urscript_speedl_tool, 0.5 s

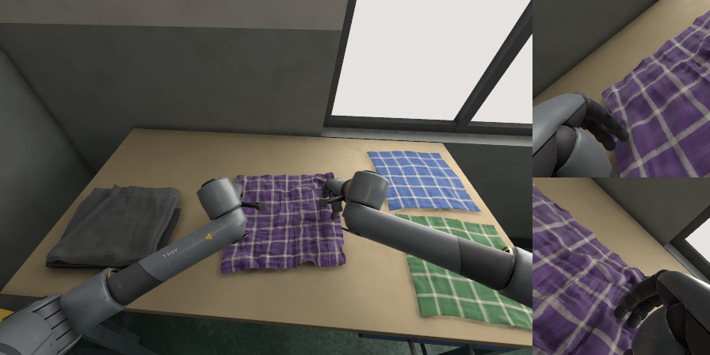R 194 576 438, 1 100 0, -5 0 100, 54, tips 16 12 124, 27 82 124, 6 82 125, -16 82 121. L -88 575 421, 0 100 0, 5 0 -100, 54, tips 16 -12 124, 27 -82 125, 6 -82 125, -16 -82 121. Base. Head 5 45. Camera 1363, 0 72 70, 100 0 0

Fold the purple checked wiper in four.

speedl(in_tool([0.000, -0.005, 0.034, 0.00, 0.00, 0.00]), a=5) # right
rq_move(113) # right
set_thumb([0.000, 0.000, 0.000]) # right
set_index([0.000, 0.000, 0.000]) # right
set_middle([0.000, 0.000, 0.000]) # right
set_ring([0.000, 0.000, 0.000]) # right
speedl(in_tool([0.006, 0.000, 0.035, 0.00, 0.00, 0.00]), a=5) # left
rq_move(111) # left
set_thumb([0.000, 0.000, 0.000]) # left
set_index([0.000, 0.000, 0.000]) # left
set_middle([0.000, 0.000, 0.000]) # left
set_ring([0.000, 0.000, 0.000]) # left
set_base([0.000, 0.000, 0.000])
set_head([0.00, 0.00])
